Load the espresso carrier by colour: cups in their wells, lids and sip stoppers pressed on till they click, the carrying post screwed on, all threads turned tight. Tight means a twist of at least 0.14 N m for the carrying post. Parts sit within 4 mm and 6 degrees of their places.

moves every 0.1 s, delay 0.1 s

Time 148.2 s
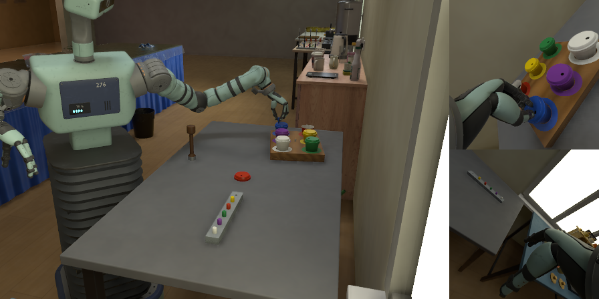C521 R380591458500600500589500454081t513490603i518589604m503590605e293574487 L555619661500600500404500528004t512470604i520455605m505453605e467603669

L499501501
L499500501
hold
hold
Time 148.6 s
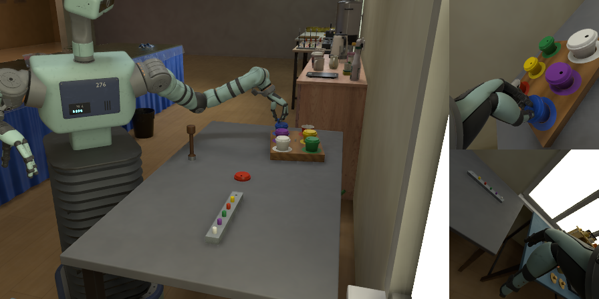C521 R380591458500600500589500454081t513490603i518589604m503590605e293574487 L555620661500600500404500528004t512470604i520455605m505453605e466604669

hold
L499502500t501489496i499506498m500507497
L499505500
L499505500
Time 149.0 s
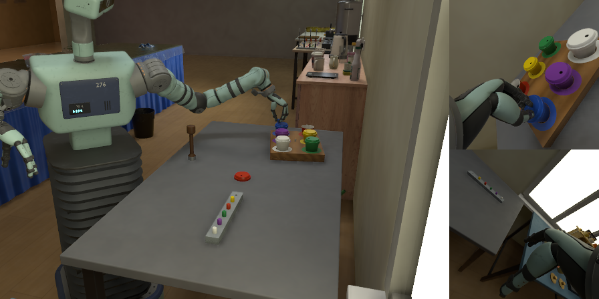C521 R379591458500600500589500454081t513490603i518589604m503590605e293574487 L555621661500600500404500528004t512470604i520455605m505453605e466604669

L499506501t502487496
Lt502485494i498506497m499508496
Lt502483493i498507497m499509495
L500505501t502482493
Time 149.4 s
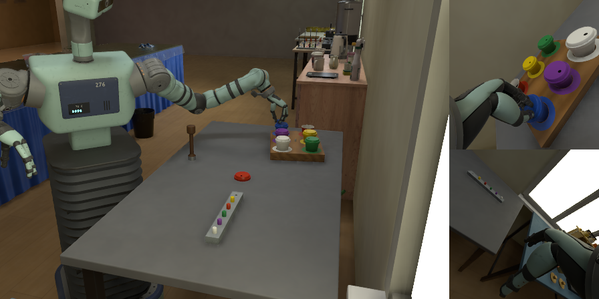C521 R379591458500600500589500454081t513490603i518589604m503590605e293574487 L555621661501600500404501528003t512470604i520456605m505453605e466605668

Lm499510496
Lt502487496i499505498m499507497
L500501501t501495499i500502499m500503499
L500497501t500501500i500499500m501499500
